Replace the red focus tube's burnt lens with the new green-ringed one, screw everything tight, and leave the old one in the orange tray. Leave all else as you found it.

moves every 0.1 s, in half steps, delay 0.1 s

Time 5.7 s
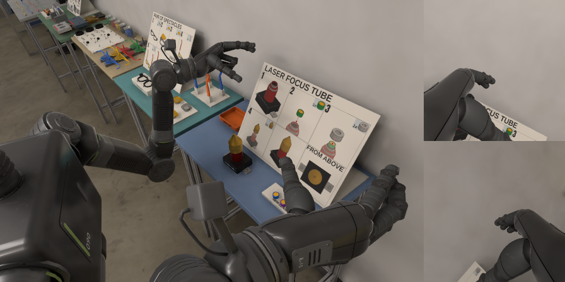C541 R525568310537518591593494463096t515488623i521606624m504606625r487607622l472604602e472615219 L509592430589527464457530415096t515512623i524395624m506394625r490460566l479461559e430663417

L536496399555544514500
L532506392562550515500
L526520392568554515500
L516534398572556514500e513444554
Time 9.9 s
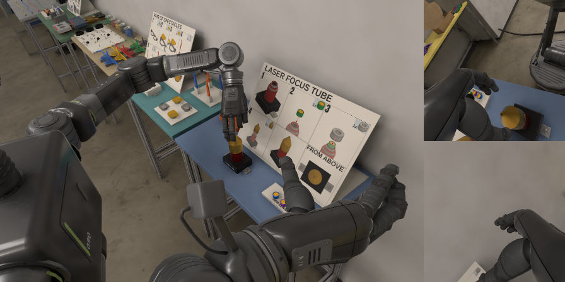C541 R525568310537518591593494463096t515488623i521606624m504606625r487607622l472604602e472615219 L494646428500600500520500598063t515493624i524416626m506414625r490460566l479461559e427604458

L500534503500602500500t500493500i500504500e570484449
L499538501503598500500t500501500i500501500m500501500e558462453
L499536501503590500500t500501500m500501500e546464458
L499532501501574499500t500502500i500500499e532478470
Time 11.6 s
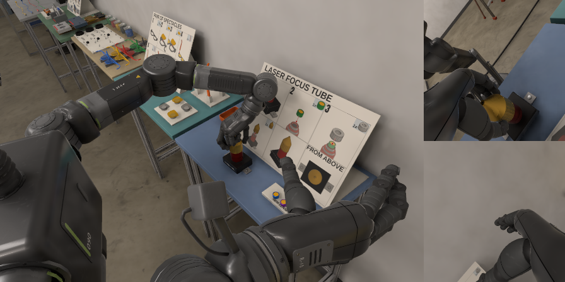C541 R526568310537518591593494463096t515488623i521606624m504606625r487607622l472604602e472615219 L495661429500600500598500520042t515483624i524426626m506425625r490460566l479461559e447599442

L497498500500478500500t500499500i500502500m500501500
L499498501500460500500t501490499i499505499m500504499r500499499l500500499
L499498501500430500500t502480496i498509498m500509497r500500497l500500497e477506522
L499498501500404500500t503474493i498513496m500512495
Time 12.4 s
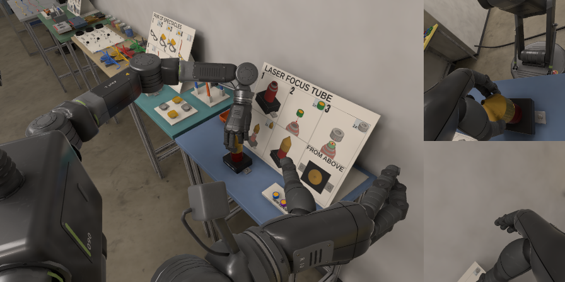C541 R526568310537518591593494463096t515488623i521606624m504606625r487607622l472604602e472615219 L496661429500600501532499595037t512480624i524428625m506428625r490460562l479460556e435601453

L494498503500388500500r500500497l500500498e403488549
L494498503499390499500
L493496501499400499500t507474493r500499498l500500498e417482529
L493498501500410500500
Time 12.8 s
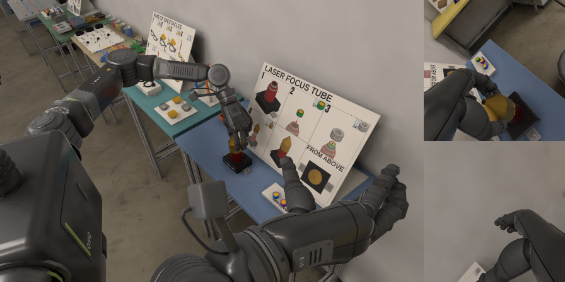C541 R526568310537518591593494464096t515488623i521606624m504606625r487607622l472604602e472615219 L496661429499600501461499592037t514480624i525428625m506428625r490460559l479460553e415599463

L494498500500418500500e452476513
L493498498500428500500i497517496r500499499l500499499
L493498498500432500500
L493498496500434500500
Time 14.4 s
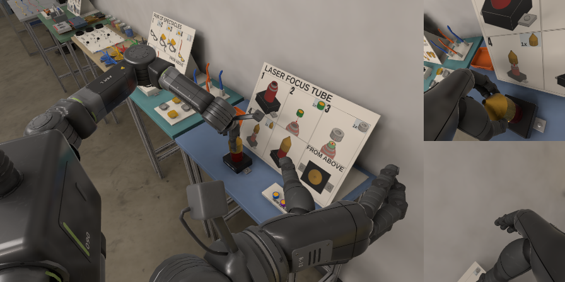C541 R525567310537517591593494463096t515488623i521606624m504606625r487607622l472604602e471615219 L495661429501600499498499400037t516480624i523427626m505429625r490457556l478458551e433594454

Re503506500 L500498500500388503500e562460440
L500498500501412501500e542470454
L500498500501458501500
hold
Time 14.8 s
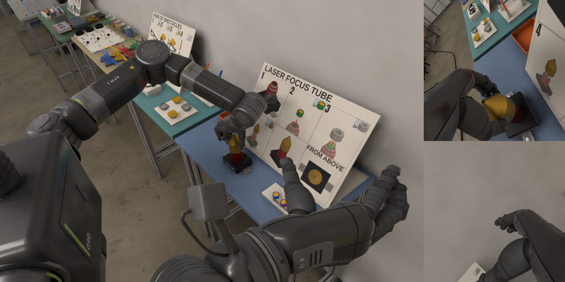C541 R526568310537518591593494463096t515488623i521606624m504606625r487607622l472604602e472615219 L495661429500600500563500422037t515480624i523427626m505429625r490457556l478458551e445588443

hold
hold
Lt501486498i499509499m500505499
L500498503501502499500t499500500i500501500m500501500
L500498503501506499500t500501500i500499500m500499500
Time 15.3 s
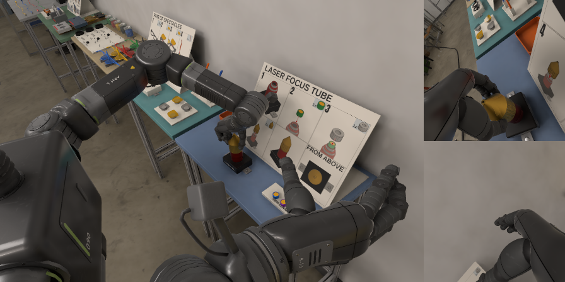C541 R525568310537518591593494463096t515488623i521606624m504606625r487607622l472604602e472615219 L495661429500600500563500423037t515480624i523427626m505429625r490457556l478458551e446588442

L499498501500512500500t501501500i500498500m500499500
L499498501500526500500t501501500i500498500m500498500
L499500501500542500500t501502500i500498500m500497500
L499500501500570500500t500505500i500495500m501493500r500501504l500502503e471478522
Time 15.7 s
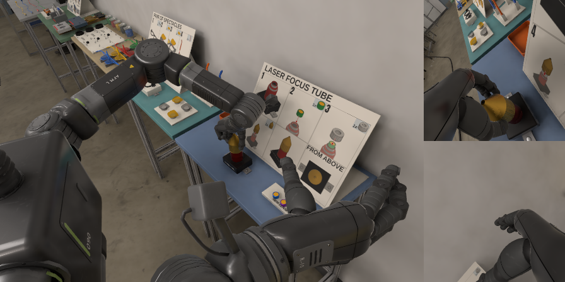C541 R526568310537518591593494463096t515488623i521606624m504606625r487607622l472604602e472615219 L495661429500600500551500414043t515483624i523424626m505426625r490457556l478458551e445587443

L497498500499596499500t500504500m501493500r500501503l500501503
L496498501500608500500t500502500i500498500m501496500r500502507l500501503e443480544
L496498501500610500500m501500500r500501504l501502504
L497500500500612500500t500499500i500500499m500501500
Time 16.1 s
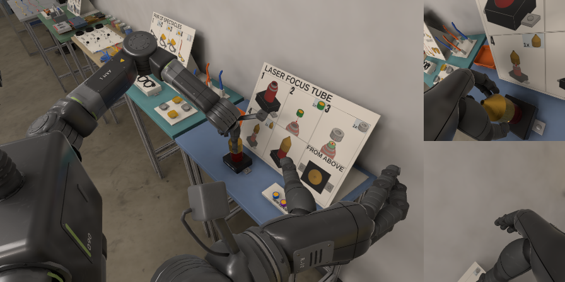C541 R526568310537517591593494463096t515488623i521606624m504606625r487607622l472604602e472615219 L495661429500600500483500402052t515487624i523420626m506419625r490459561l478459554e437583450

L497502500500610500500m500501500r500500502l501501503
L499498501499612499500r500500502
L499498501499610499500r500500502l500500502
L497498503499596499500r500500502
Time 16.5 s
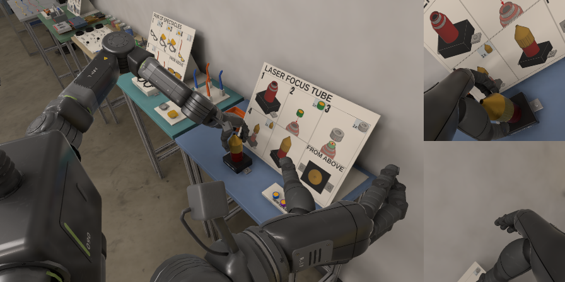C541 R525568310537518591593494464096t515488623i521606624m504606625r487607622l472604602e472615219 L495661429499600500415499447050t515486624i523420625m506420625r490459564l479461557e418585461

L499500501499584499500l500500502
L500500503499576499500
L501498501497568500500
L501498501497562500500
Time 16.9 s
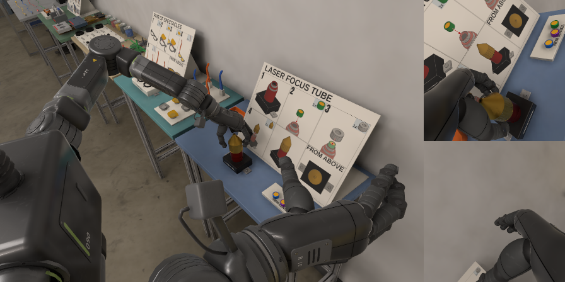C541 R525568310537518591593494463096t515488623i521606624m504606625r487607622l472604602e472615219 L495662429499600501400499507050t515486624i523420625m506420625r490459566l478461560e405588465

L501498501500560500500e497514503
L500500503501560499500
L499500501500564500500
L500498500499566499500
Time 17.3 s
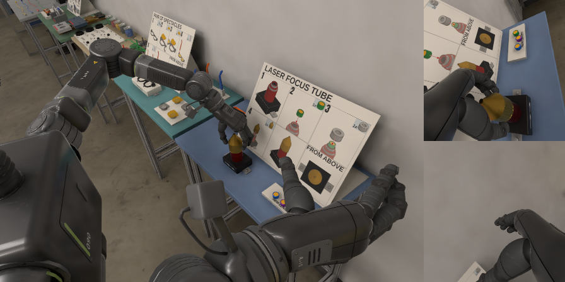C541 R525568310537518591593494463096t515488623i521606624m504606625r487607622l472604602e472615219 L495662430499600501413499550050t515486624i523420625m506420625r490459566l478461560e405590466

L500498500499570499500
L499498499500582500500
L499498499500596500500
L500500497500604500500e583514468
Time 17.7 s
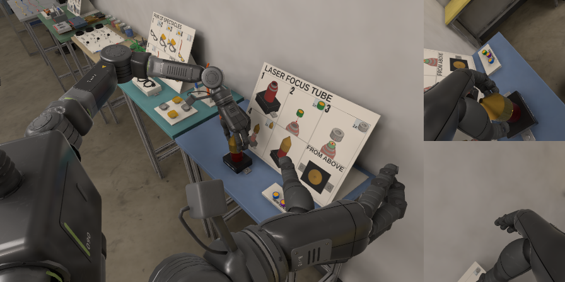C541 R525568310537518591593494463096t515488623i521606624m504606625r487607622l472604602e472615219 L495662430500600501455499589050t515486624i523420625m506420625r490459566l478461560e411595464

L500500497500610500500
L500500497500612500500e596506447
L499500499500612500500
L497500500503612500500e585496438
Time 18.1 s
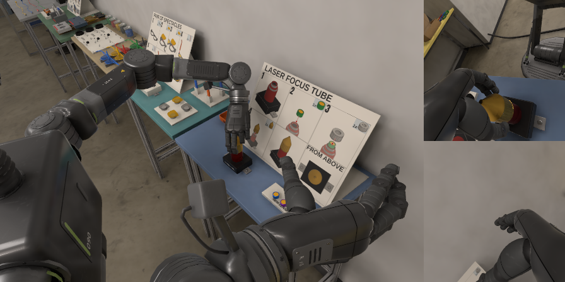C541 R526568310537518591593494463096t515488623i521606624m504606625r487607622l472604602e472615219 L495662429500600499524500597050t515486624i523420625m506420625r490459566l478461560e430598456

L497500500503614500500
L499496501504612499500
L499498501503606500500e540490458
L499498504504570501500
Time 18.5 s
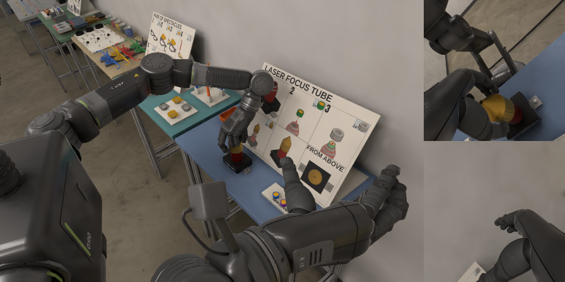C541 R526568310537518591593494463096t515488623i521606624m504606625r487607622l472604602e471615219 L495662429501600499592500538050t515486624i523420625m506420625r490459566l478461560e445598445

hold
hold
L499498501501500499500
L499498501
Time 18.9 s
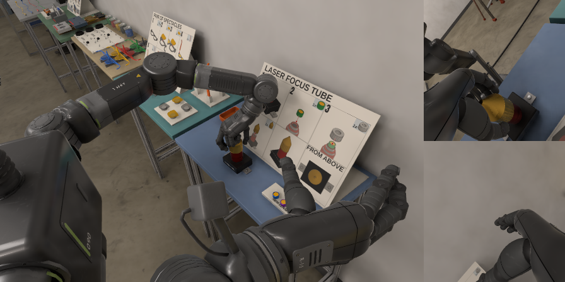C541 R526568310537518591593494463096t515488623i521606624m504606625r487607622l472604602e472615219 L495662429500600500598500518050t515486624i523420625m506420625r490459566l478461560e448597442

Lt500498500i500502500m500502500
Lt500495500i500505500m500505500
L499498501500496500500m500505500
L499498501500492500500t500495500i500504500m500505500
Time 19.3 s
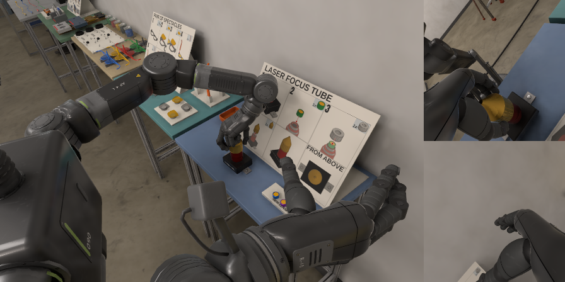C541 R526568310537518591593494463096t515488623i521606624m504606625r487607622l472604602e472615219 L495662429500600500598500518047t515484624i523422625m506422625r490459566l478461560e448597442

L497498500500486500500t500501500i500504500m500505500
L497498500500478500500i500504500m500501500
L497498500500466500500t500496499i500501500m500502499
L499500501501436499500t501487498i500502499m500504498r500500498l501500498e481504521
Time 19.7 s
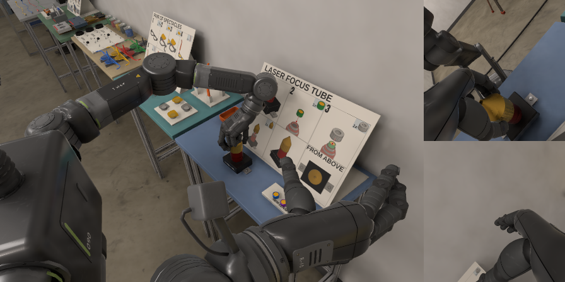C541 R526568310537518591593494463096t515488623i521606624m504606625r487607622l472604602e472615219 L495662429500600500595500532042t515484625i524427625m506426626r490459566l478461560e447597442

L499500501500406497500t502481497i499505499m500507498r500500497
L497498503499392499500t502482497i499507499m500508498l501500497e442502553
L496498501497388500500t502483497i499508499m500510498r500500497l501500497
L496498501500388500500r500500497
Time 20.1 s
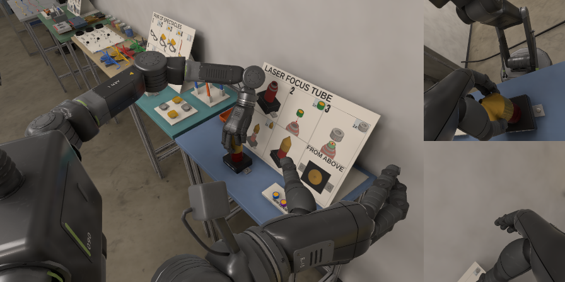C541 R526568310537518591593494464096t515488623i521606624m504606625r487607622l472604602e472615219 L495662429500600501562499579039t515480624i524426625m506426625r490459563l479461557e440598450

L497498500500388500500l500500498e407492556
L499498501499388499500r500500497l500500498
L497498503499388499500
L496498501499400499500r500499497l500499498e419480531
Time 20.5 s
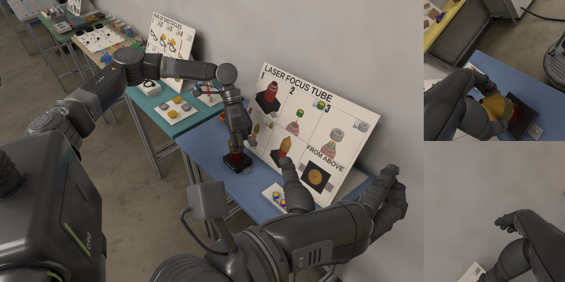C541 R525568310537518591593494464096t515488623i521606624m504606625r487607622l472604602e472615219 L495662429499600501473499596038t515480624i524426625m507426626r490460560l479461554e421597461

L497498500501410499500
L497498500501418499500e452468510
L497498500500426500500r500499498l500499499
L497498500500436500500
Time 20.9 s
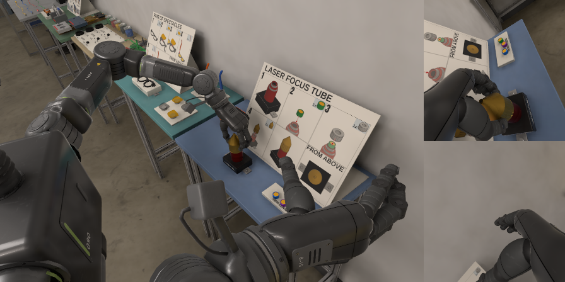C541 R525568310537518591593494464096t515488623i521606624m504606625r487607622l472604602e472615219 L495662430499600500419499559038t515480624i524426625m507426626r490459557l479460552e407592465

L497500500500442500500e486492503
L497500500500440500500m499510497r499499499l500499499e490514504
L497498500500434500500e496526504
L497498500500430500500
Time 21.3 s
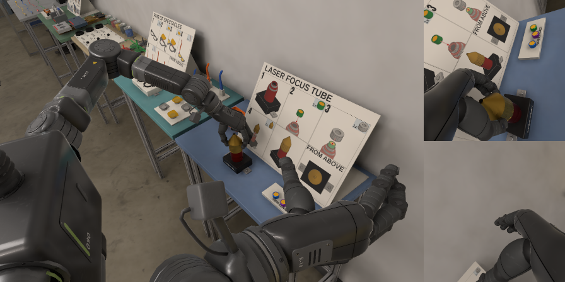C541 R525568310537518591593494463096t515488623i521606624m504606625r487607622l472604602e472615219 L495662429499600500402499518038t515480624i524426625m506426626r490458556l478458551e404591466

L497498500500428500500
L497498500501418501500
L499498501501406501500
L500500500500398500500
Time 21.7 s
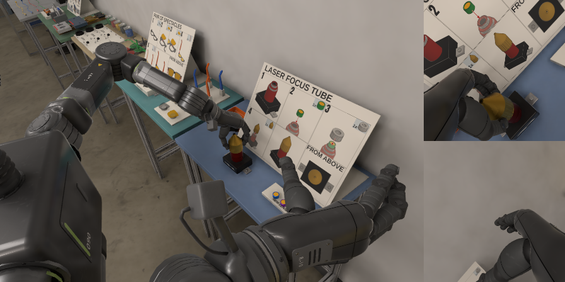C541 R525568310537518591593494463096t515488623i521606624m504606625r487607622l472604602e472615219 L495662429499600499408499461038t516480624i524426625m506426625r490457556l478458551e408593465

L500500500500392500500e594492462
L499498501501388501500
L499498501501388501500
L499500501501386501500t499482496e579510449
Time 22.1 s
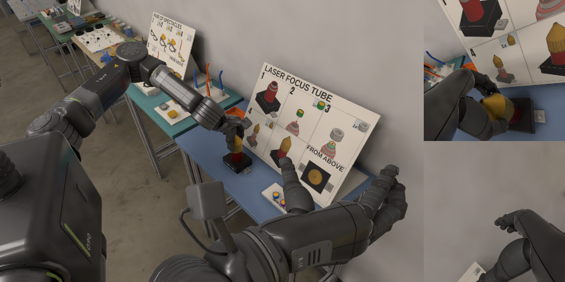C541 R525568310537518591593494463096t515488623i521606624m504606625r487607622l472604602e472615219 L495662429500600499464499407038t516481625i524427625m506427625r490457556l478458551e426593458

Re499500499 L497500500500386503500e573494443
Re503504503 L497500500499390501500e566468442
Re506506506 L497498500500394500500e553464446
L497498500500430500500
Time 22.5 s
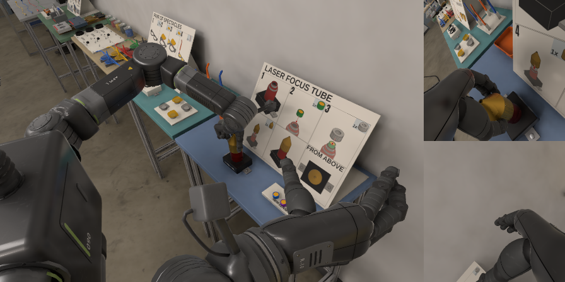C541 R526568310537518591593495463096t515488623i521606624m504606625r487607622l472604602e472615219 L495662429501600500545499411038t515481624i524427625m506427625r490457556l478458551e442591447

L497498500499472501500
Lt502485497i499506499m500508498r500499500
Lt502488498i499505499m500506498
L497498500500502500500t501490499i499504500m500505499
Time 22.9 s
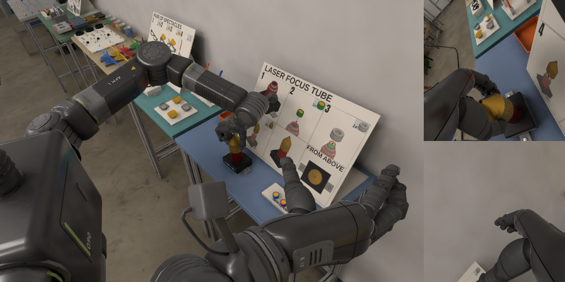C541 R526568310537518591593494463096t515488623i521606624m504606625r487607622l472604602e472615219 L495662429500600499564500423038t514481624i524427625m506427625r490457556l478458551e446589443

L497498500500504500500t500496500i500502500m500502500r500501500
L499498501500510500500t499500500i501500500m500499500
L499500501500524500500t499501500i500499500m500499500
L499500501500540500500t499501500i500498500m500498500e487486510
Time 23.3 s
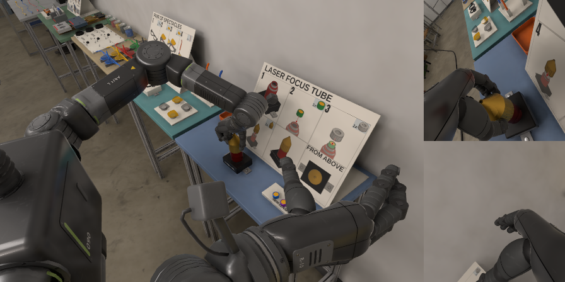C541 R526568310537518591593494463096t515488623i521606624m504606625r487607622l472604602e472615219 L495662429500600500559500419041t515482625i524426626m506426626r490458556l478458551e446589443

L497498503500568500500t499502500i500498500m500498500
L499496501500596497500t499504500i500496500m500495500r500500501l500500501e457474533
Re499498499 L497496500500608497500t500503500r500501504l500502504
L496498501500610500500r500501503l500501503
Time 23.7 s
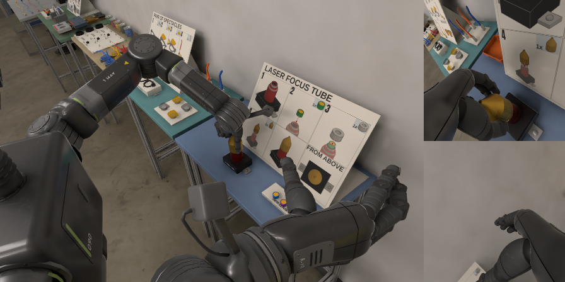C541 R526568310537518591593494464096t515488623i521606624m504606625r487607622l472604602e472615219 L496662429500600500506500400048t514485625i524423626m506422626r490458556l478458551e440585447

L499496501500612500500r500501506l501502505
L497502500500612500500l501500503e405522560
L499498501499612499500l500499503
L497498503499608499500r500500502l500500502
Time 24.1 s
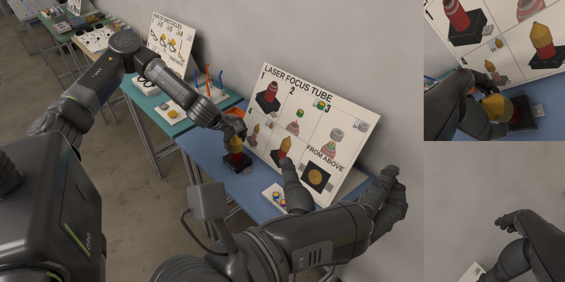C541 R525568310537518591593494464096t515488623i521606624m504606625r487607622l472604602e472615219 L495662429499600500430499429050t514486625i524421626m506420626r490459563l478460557e424584458

L499496501499598499500r500500502
L499498501499588499500r500500502e444506517
L501498501499580499500r500500502l501500501
L501498501499568499500l501500501
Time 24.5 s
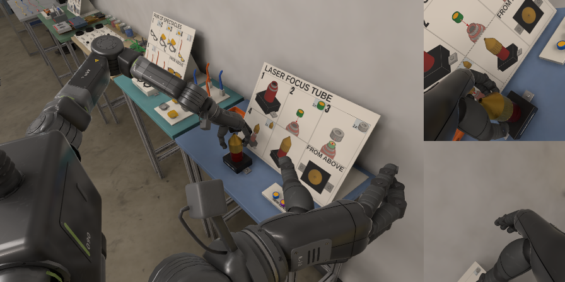C541 R525568310537518591593494463096t515488623i521606624m504606625r487607622l472604602e472615219 L495662429499600500400499493050t514486625i524421626m506420626r490459565l478460558e407588465

L500500503499562499500
L500498503500560500500l500501501e497518503
L500498503500560500500
L499498501500562500500
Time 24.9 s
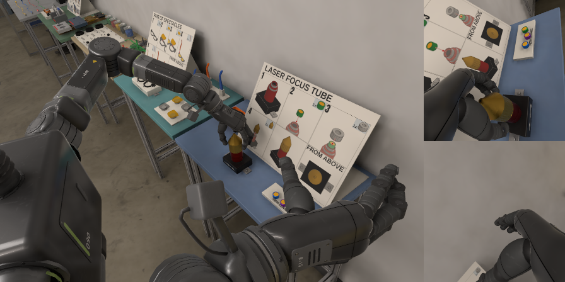C541 R525568310537518591593494463096t515488623i521606624m504606625r487607622l472604602e472615219 L495662429499600501406499534050t514486625i524421626m506420626r490459566l479460559e404589466

L500498500500566500500
L500498497500570500500
L500498497499582499500
L499498499499594499500
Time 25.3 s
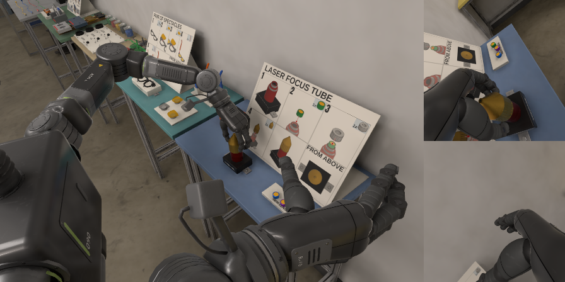C541 R525568310537518591593494463096t515488623i521606624m504606625r487607622l472604602e472615219 L495662430499600501439499579050t514486625i524421626m506420626r490459566l478461560e409594465

L500498500500602500500e581514469
L501498499500608500500
L500500497500612500500e601506447
L499500499501614501500
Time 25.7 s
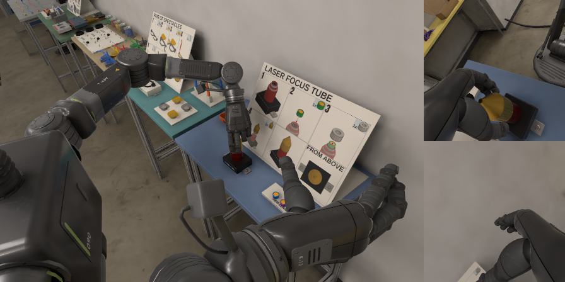C541 R525568310537518591593494463096t515488623i521606624m504606625r487607622l472604602e472615219 L495662430501600500511500599050t514486625i524421626m506420626r490459566l478461560e425598459

L497498500503614500500
L497498500503612500500e570496441
L497498500503612500500
L499496501504610499500e545486457
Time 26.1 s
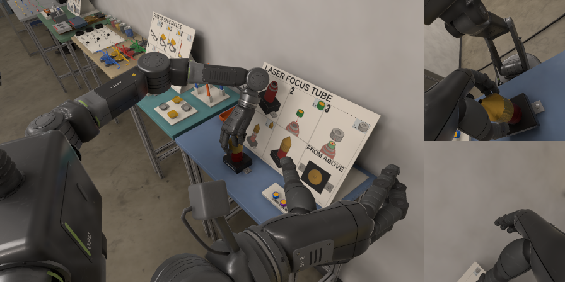C541 R526568310537518591593494463096t515488623i521606624m504606625r487607622l472604602e472615219 L495662429501600499581500558050t514486625i524421626m506420626r490459566l478461560e442599447

L499498501503574500500
L499498504503530500500
L499498504
hold
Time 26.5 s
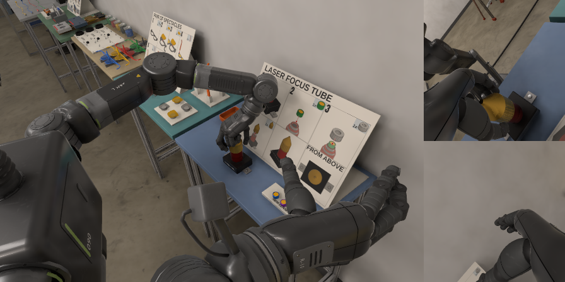C541 R526568310537518591593494463096t515488623i521606624m504606625r487607622l472604602e472615219 L495662429500600499598500518050t514486625i524421626m506420626r490459566l478461560e448597442

hold
hold
Lt501495500i500505500m500505500
L497498500501496501500m500506500
L499498501501490501500t500495500i500505500m500506500
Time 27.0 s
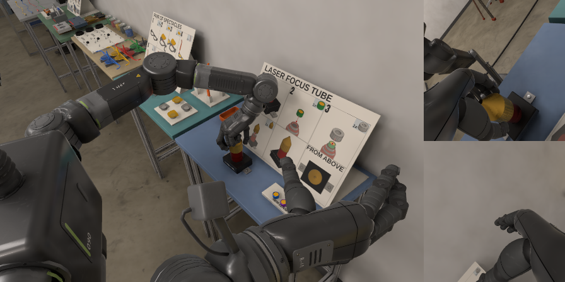C541 R526568310537518591593494463096t515488623i521606624m504606625r487607622l472604602e472615219 L495662429500600500598500518049t515485625i524422626m506421626r490459566l478461560e448597442

L499500501500486500500t500495500i500506500m500506500
L497500500499478499500t500497499i500502499m500502499
L497498500501462499500t501491498i499505499m500505498r500500498l501500498
L499498501500432500500t502484496i499507498m500507497r500500497e477502522
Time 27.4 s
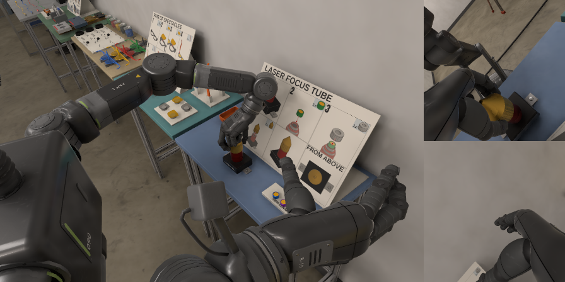C541 R525568310537518591593494463096t515488623i521606624m504606625r487607622l472604602e472615219 L495662429500600500595500532041t515482625i524427625m506426626r490459566l478461560e447598442

L499498501500404500500t502482496i499508498m500508497l501500497
L497498503500392500500t502482497i499509499m500509498r500500497l501500497e444504551
L497498503499390499500t502483497r500500497
L497496503500388497500l501500497e412496562
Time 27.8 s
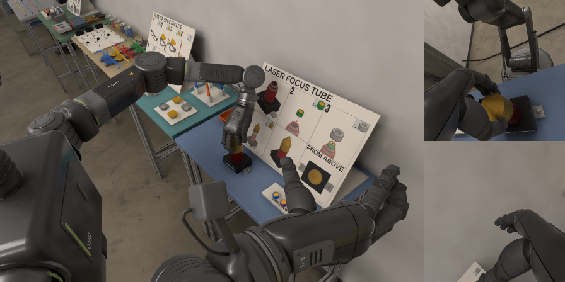C541 R526568310537518591593494464096t515488623i521606624m504606625r487607622l472604602e472615219 L495662429499600501551500586038t515480624i524427625m506426625r490460562l479461556e440599450

L497498503499388499500i498510498r500500497
L499498501499390499500e406490549
L499498501500390500500r500499497l500499498
L497498500501398499500e420480530
